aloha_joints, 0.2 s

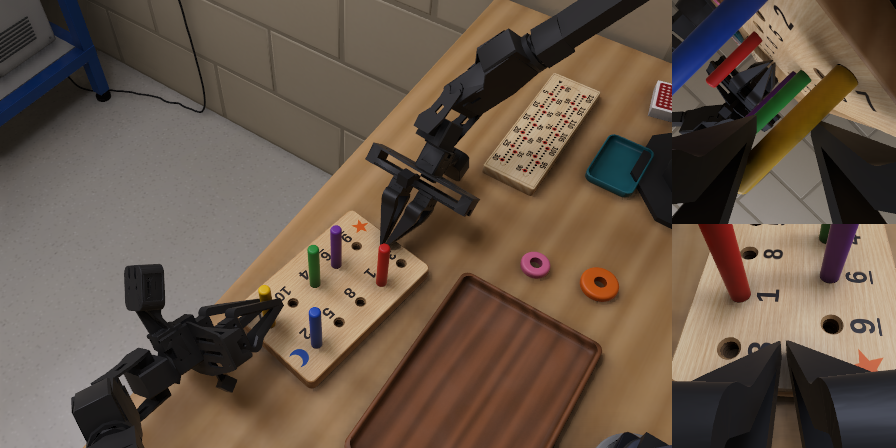R joints 34 21 115 75 37 64, 377 -115 30, 4 73 -69, 100 -3 3, 3. L joints 27 41 93 92 69 -88, 433 66 66, -17 -96 -22, 73 3 -68, 30. Camera 132 341 771, 34 -48 -81, -82 -58 -1
[0.472, 0.708, 1.624, 1.611, 1.204, -1.536, 0.46, 0.593, 0.368, 2.010, 1.311, 0.641, 1.119, 0.05]

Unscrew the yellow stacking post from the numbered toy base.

[0.485, 0.664, 1.700, 1.684, 1.131, -1.558, 0.28, 0.593, 0.368, 2.010, 1.311, 0.641, 1.119, 0.05]
